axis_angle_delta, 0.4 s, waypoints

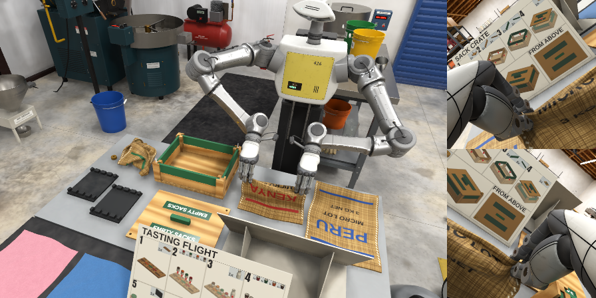R 672 -120 117, 32 1 -95, 95 1 32, 0, tips 17 41 134, 27 56 136, 6 56 137, -11 51 132. L 666 81 119, 32 0 -95, -95 -2 -32, 0, tips 16 -38 135, 26 -53 135, 6 -56 138, -11 -52 132. Base. Camera 1537 58 918, -76 -25 -60, -33 94 2

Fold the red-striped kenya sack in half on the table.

right position: -4.1 0.0 -3.7; rotation: 0.02 -1.00 0.00 3.3; gripper: 0.0; thumb: 0.7 4.5 -2.6; index: -1.0 -3.0 -1.6; middle: -0.1 -1.9 -1.1; ring: 0.0 0.1 0.0
left position: -4.1 0.0 -3.6; rotation: 0.03 -1.00 -0.01 3.4; thumb: 0.7 -4.8 -2.7; index: -0.9 2.7 -1.5; middle: -0.1 1.9 -1.1; ring: 0.0 0.0 0.0
base: 0.0 0.0 0.0
